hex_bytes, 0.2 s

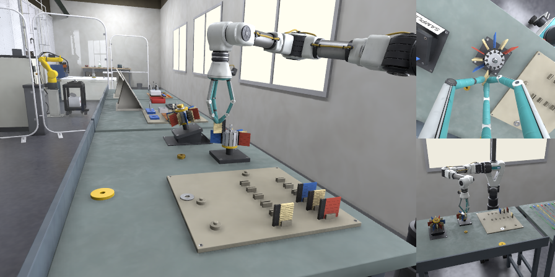R 40 192 996, 0 100 0, 31 0 -95, 1, tips 0 -8 199, 5 5 199, -3 5 199. Base. Camera 1179, 1 25 97, 100 -4 0

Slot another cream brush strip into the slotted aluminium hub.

80380B8D983E80E81DEA5800800800800800800800800800800800800
